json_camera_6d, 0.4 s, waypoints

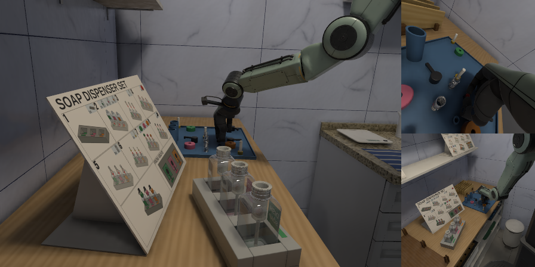R 74 27 1099, -4 96 28, -8 -28 96, 3, tips 22 37 129, 25 66 131, 8 52 89, -13 49 80. Base. Camera 341, 4 -96 -28
{"arm": {"position": [0.074, 0.027, 1.099], "rotation": [-0.996, -0.017, -0.085, -0.077, -0.283, 0.956], "gripper": 0.003, "thumb": [0.022, 0.037, 0.129], "index": [0.025, 0.066, 0.131], "middle": [0.008, 0.052, 0.089], "ring": [-0.013, 0.049, 0.080]}, "base": [0.000, 0.000, 0.000]}

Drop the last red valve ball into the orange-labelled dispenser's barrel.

{"arm": {"position": [0.074, 0.017, 1.095], "rotation": [-0.995, -0.010, -0.095, -0.089, -0.280, 0.956], "gripper": 0.000, "thumb": [0.022, 0.042, 0.128], "index": [0.025, 0.063, 0.130], "middle": [0.008, 0.052, 0.082], "ring": [-0.013, 0.049, 0.074]}, "base": [0.000, 0.000, 0.000]}
